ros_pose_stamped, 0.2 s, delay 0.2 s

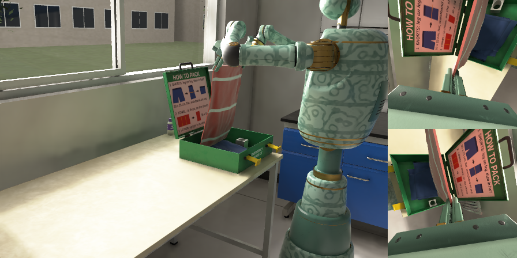R 546 -157 480, 46 30 -84, 88 -1 48, 3. L 548 113 484, 48 -1 -88, -88 1 -48, 3. Base. Camera -403 1665 684, 55 -79 -27, -82 -57 3
right_pose: {position: {x: 0.5460, y: -0.1567, z: 0.4800}, orientation: {x: 0.653, y: 0.702, z: 0.277, w: 0.067}}
right_gripper: {position: 0.0028}
left_pose: {position: {x: 0.5477, y: 0.1132, z: 0.4842}, orientation: {x: -0.682, y: 0.688, z: -0.177, w: 0.172}}
left_gripper: {position: 0.0029}
base: {forward: 0.0000, left: 0.0000, turn_left: 0.000}

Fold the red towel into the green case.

right_pose: {position: {x: 0.5206, y: -0.1561, z: 0.4615}, orientation: {x: 0.655, y: 0.705, z: 0.266, w: 0.055}}
right_gripper: {position: 0.0001}
left_pose: {position: {x: 0.5231, y: 0.1143, z: 0.4655}, orientation: {x: -0.684, y: 0.691, z: -0.166, w: 0.163}}
left_gripper: {position: 0.0000}
base: {forward: -0.0001, left: -0.0003, turn_left: 0.000}
